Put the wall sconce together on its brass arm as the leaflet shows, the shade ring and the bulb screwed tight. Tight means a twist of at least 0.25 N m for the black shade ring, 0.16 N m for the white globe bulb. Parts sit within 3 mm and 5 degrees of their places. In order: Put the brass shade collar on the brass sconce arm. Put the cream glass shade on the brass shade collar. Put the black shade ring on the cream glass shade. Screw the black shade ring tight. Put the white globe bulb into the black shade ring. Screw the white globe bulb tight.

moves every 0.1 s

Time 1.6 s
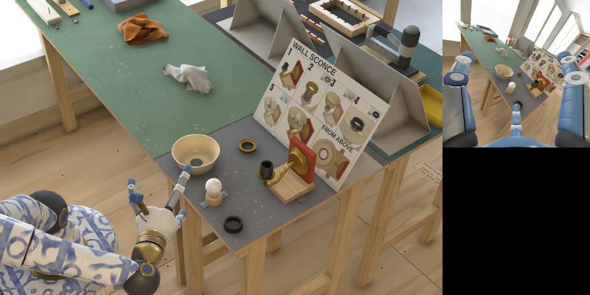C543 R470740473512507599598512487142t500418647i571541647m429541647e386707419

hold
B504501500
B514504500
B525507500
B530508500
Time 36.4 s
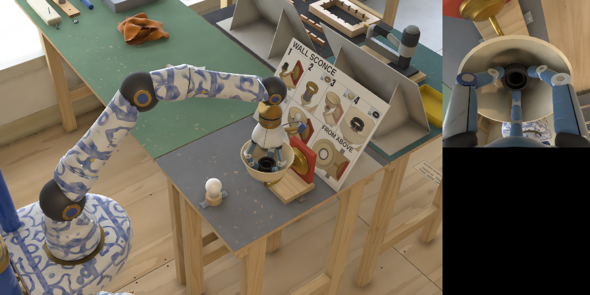C543 R532781536500600500466500406046t500469646i526515647m473516646e454707520

R499499501500554500500
R499499501500554500500
R499500501500551500500
R499500500500541500500i479489491m519486491
R499501500500530500500e496512524
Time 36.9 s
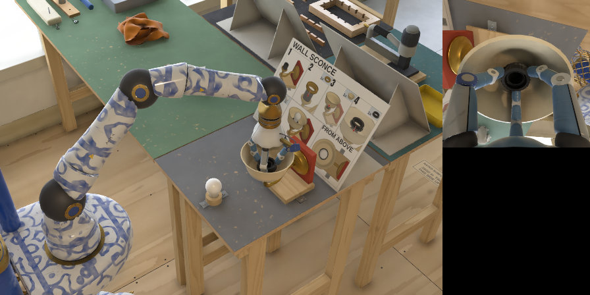C543 R532782536500600500402500479046t500468646i526514647m473515646e452708525

R499500500500523500500e495524540
R500499502499512500500e497520528
hold
R500499501500500500500
hold
Rt500512496i485493494m513490494
Rt500503499i495498499m504497499
R500498500t500499500i501500500m499500500
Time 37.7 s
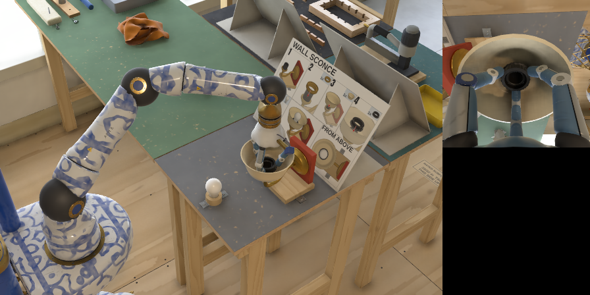C543 R532782536500600500400500495047t500468646i527514647m473515646e451715536

R500496500500498500500t500499500i501501500m499501500
R500495500500492500500t500499500i501501500m498501500
R500495500500473500500t500498500i501501500m498501500
R501495500500454500500t500498500m498501500
R501496500500447500500t500499500
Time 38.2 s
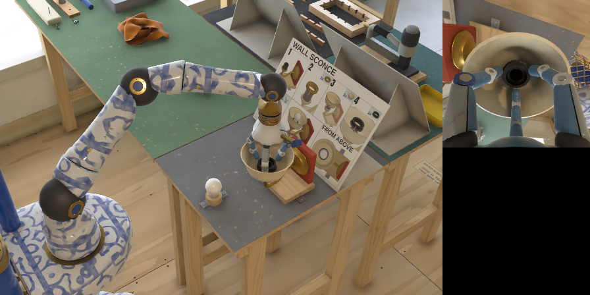C543 R532779536500600500410500457052t500465646i529516647m471517647e451713533

R500499500500446500500t500501500i502502499m498501500
R500500500500446500500t500501500e501495492
R500499499500446500500t500500501
R500499500500446500500t500499500
R500500500500446500500t500499500
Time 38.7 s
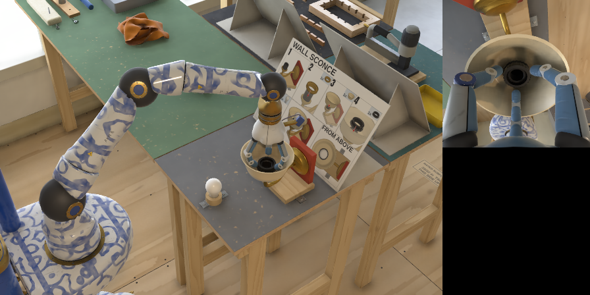C543 R532779536500600500492500400055t500465647i531518646m469518647e452710528

R500500500500446500500
R500500499500446500500
R500499500500446500500
R500499500500446501500
R500500500500446501500
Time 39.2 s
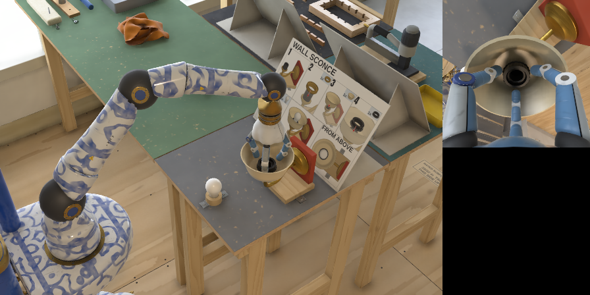C543 R532779536500600500582500443056t500464646i531518646m469518647e453707522

R500500500500446500500
R500499500500446500500e501498494
R500500500500446500500
R500500500500446500500
R500499499500446500500
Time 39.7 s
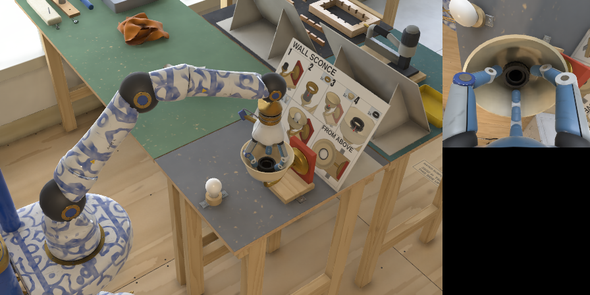C543 R532779536500600500590500543056t500464646i531518646m469518647e454705517

R500499500500446500500
R500500500500446500500
R500500500499446500500
R500500500499446500500
R500500500500446501500
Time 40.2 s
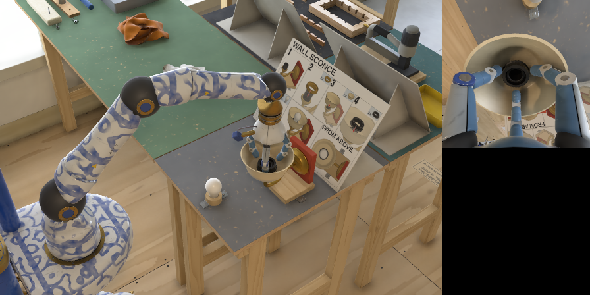C543 R532779536500600500518500598056t500464646i531518646m469518647e455705512

R500500500500446501500
R500500500500446500500
R500500500500446500500
R500500499500446500500
R500500500500446500500
